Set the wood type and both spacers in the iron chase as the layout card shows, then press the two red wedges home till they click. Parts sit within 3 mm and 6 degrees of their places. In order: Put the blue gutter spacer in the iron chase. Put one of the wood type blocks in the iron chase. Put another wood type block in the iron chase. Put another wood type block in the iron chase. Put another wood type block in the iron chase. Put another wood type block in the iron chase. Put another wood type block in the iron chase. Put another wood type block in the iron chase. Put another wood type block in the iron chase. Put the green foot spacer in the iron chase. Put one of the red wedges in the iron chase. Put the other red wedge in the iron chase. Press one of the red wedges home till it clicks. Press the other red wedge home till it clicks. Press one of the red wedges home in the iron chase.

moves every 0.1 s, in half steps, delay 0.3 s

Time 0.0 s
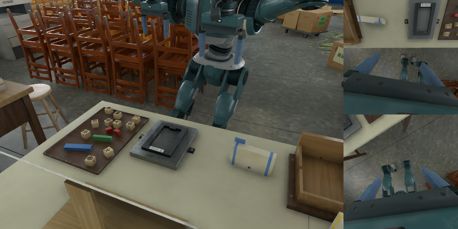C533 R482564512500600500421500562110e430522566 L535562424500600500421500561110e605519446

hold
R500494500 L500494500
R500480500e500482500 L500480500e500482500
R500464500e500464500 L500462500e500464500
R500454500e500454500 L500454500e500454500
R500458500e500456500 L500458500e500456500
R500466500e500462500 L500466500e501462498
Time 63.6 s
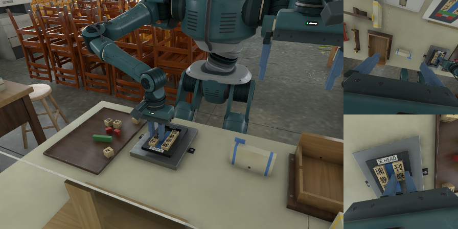C533 R484625408500600500409500542023e432553460 L559551356500600500409500542110e623507393

hold
hold
hold
R500498500
R497482501
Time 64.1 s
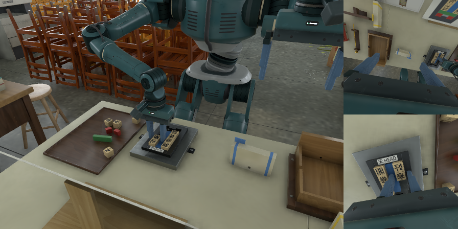C533 R485625408500600500409500542035e432553460 L559551356500600500409500542110e623507393

R486468496500502500500
R454472487500510500500
R424482478500518500500
R400492473500524500500
R394498472500528500500
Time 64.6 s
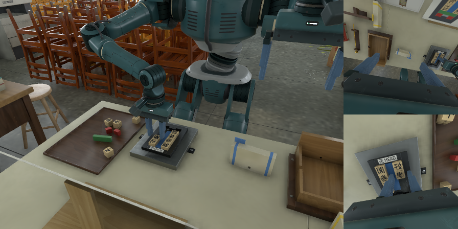C533 R482620407500600500410500543035e430550461 L559551356500600500409500542110e623507393

R395500473500528500500
R402502472500526500500
R418510477500522500500
R438516484499514502500
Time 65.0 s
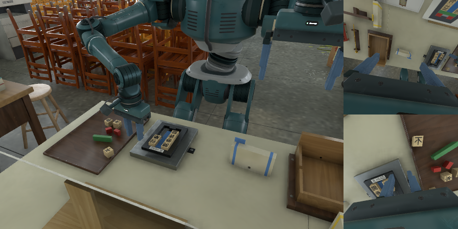C533 R461619401500600500419500559035e426549467 L559551356500600500409500542110e623507393

R461520491499508502500
R480520495
R495514497500502500500
R498506499
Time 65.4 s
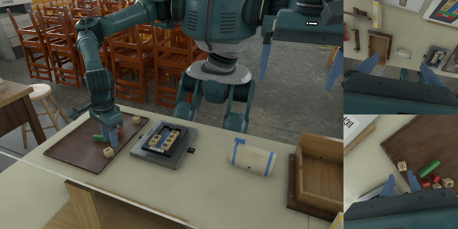C533 R445621397500600500428500570035e425550468 L559551356500600500409500542110e623507393

hold
hold
hold
R504508500
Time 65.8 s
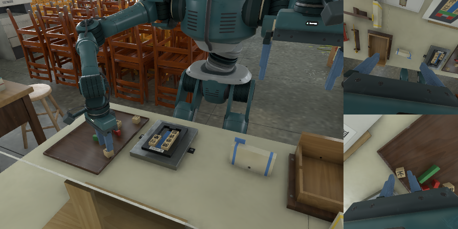C533 R443624396500600500429500571035e426550467 L559551356500600500409500542110e623507393

R506516501
R503520502
R500520500
R500516500
R500510500
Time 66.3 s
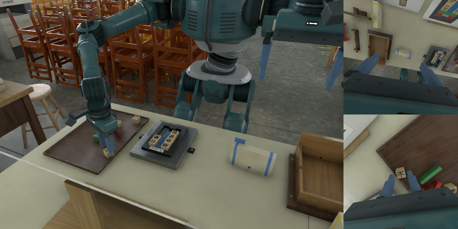C533 R444627397500600500429500571035e426552467 L559551356500600500409500542110e623507393

R500506500
hold
hold
hold
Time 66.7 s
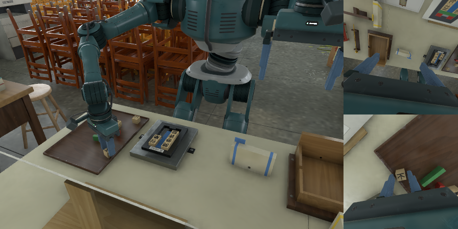C533 R444629397500600500429500571035e427553467 L559551356500600500409500542110e623507393

R500498500498500499478
hold
hold
hold
hold
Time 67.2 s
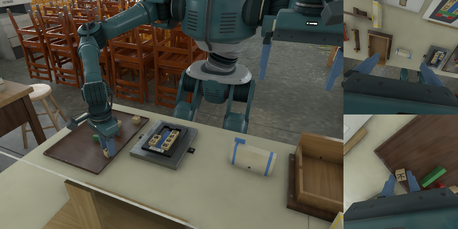C533 R444629397500600500429500571024e426553467 L559551356500600500409500542110e623507393

hold
R500492500
R500474500
R510454503502496501500
R528440512503492502500
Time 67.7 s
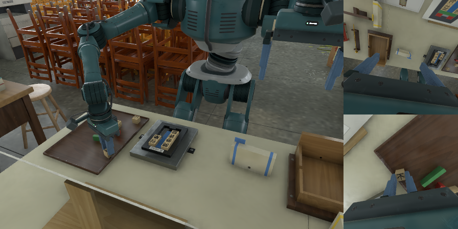C533 R444628397500600500429500571023e426553467 L559551356500600500409500542110e623507393

R555444521502486504500
R583466533504482505500
R597486541506478506500
R601496542506474506500
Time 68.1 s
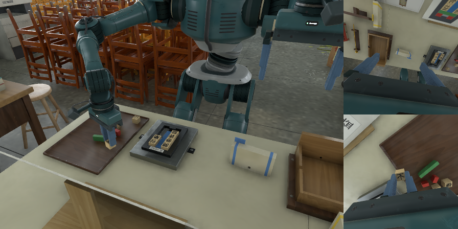C533 R453616400498600501424498565023e424548468 L559551356500600500409500542110e623507393

R601500542504474505500
R596502538504478505500
R584504534504482505500
R570510528502486504500
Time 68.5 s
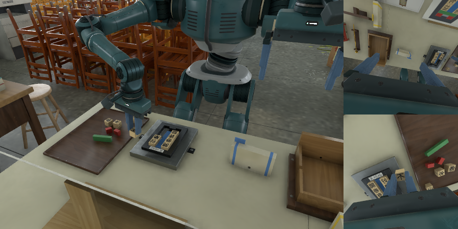C533 R472615408494600503415493552023e428547463 L559551356500600500409500542110e623507393

R547516519502492501500
R521522508
R504522500
R500514500
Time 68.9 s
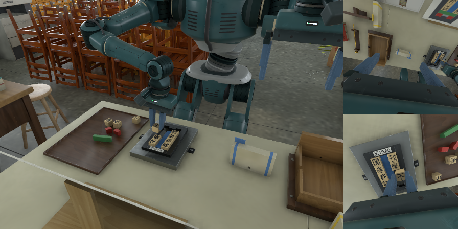C533 R487618414490599504410489542023e433550457 L559551356500600500409500542110e622507393

hold
hold
hold
R498500499500498500500
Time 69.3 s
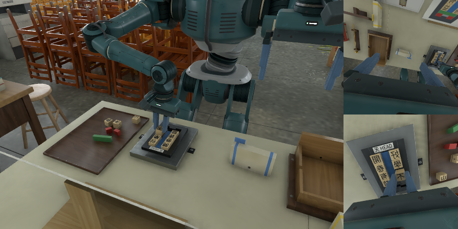C533 R487620414491599505410490542023e434551457 L559551356500600500409500542110e622507393

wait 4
R500504500
R501508498
hold
R502504497
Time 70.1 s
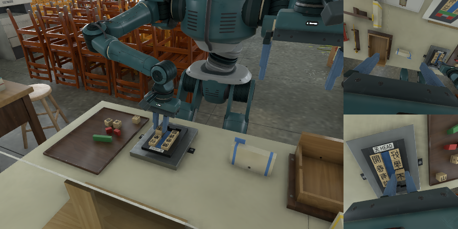C533 R487621414491599504410490542023e434551457 L559551356500600500409500542110e623507393

hold
R501502498
R501502498
R502506497498500496500
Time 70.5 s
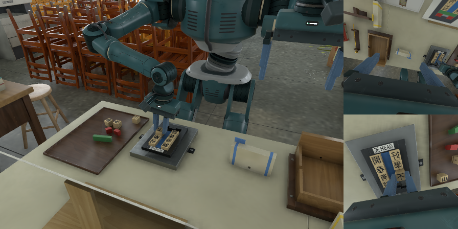C533 R487622413491599504410490542023e434552457 L559551356500600500409500542110e623507393

R499508497497500493500
R498510496494500490500
R498510496494500490500
R498508499494500490500
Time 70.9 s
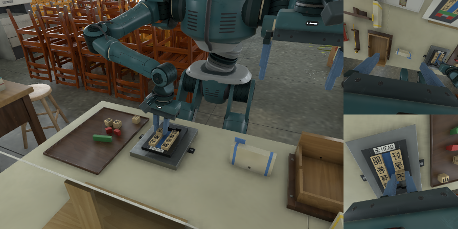C533 R487623413493600503409492542023e434552458 L559551356500600500409500542110e622507393

R498504499
R500502500
hold
hold
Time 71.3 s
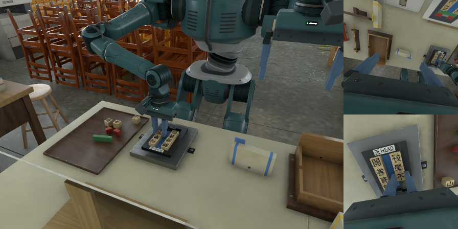C533 R487624413499600500409499542023e431554461 L559551356500600500409500542110e623507393

R500500500500500500510
hold
hold
hold
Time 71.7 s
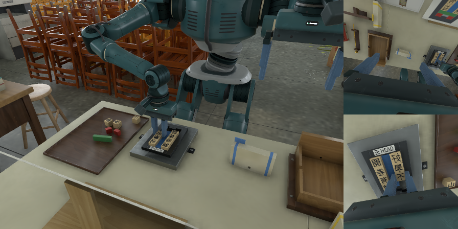C533 R487624413499600500409499542023e431554461 L559551356500600500409500542110e623507393

R500498500
R500492500
R500486500
R500480500
R500482500
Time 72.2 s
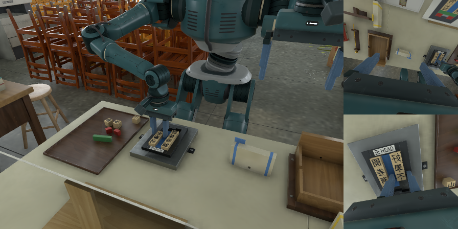C533 R487624413499600500409499542033e431553461 L559551356500600500409500542110e623507393

hold
hold
hold
R487496506500500500496
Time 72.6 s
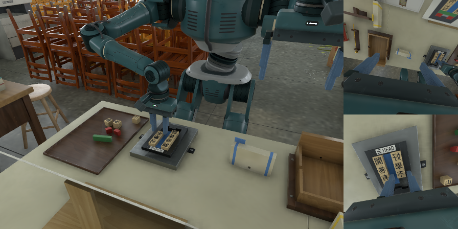C533 R487620413499600500409499542033e431552461 L559551356500600500409500542110e623507393

R473490514500502500500
R455490525501504498500
R441494532501506498500e460482551
R427496540500510500500
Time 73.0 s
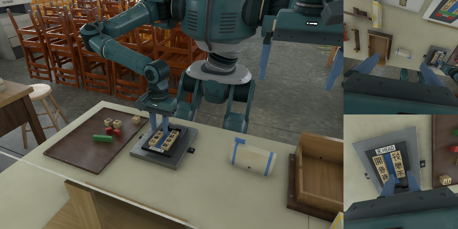C533 R485620414499600500409499542029e429551463 L559551356500600500409500542110e623507393

R417498546500512500500
R413500548500514500500
R413500548500514500500
R411500547500514500500
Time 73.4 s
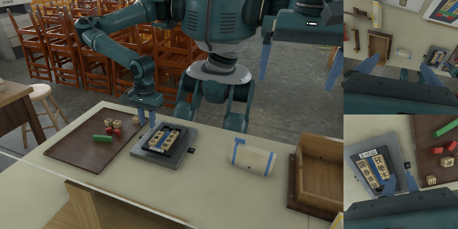C533 R471618421500600500412500547029e419548477 L559551356500600500409500542110e622508393

R413500548500514500500
R420502545500512500500
R428506539500508500500
R439512531502506501500
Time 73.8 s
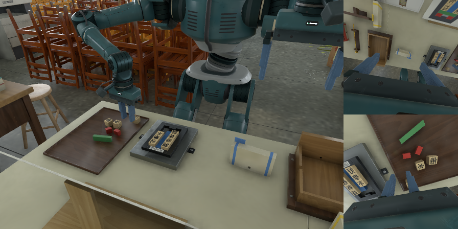C533 R452618431500600500417500556029e413545496 L559551356500600500409500542110e623508393

R453516523502506501500
R473518514
R487518506
R496514502
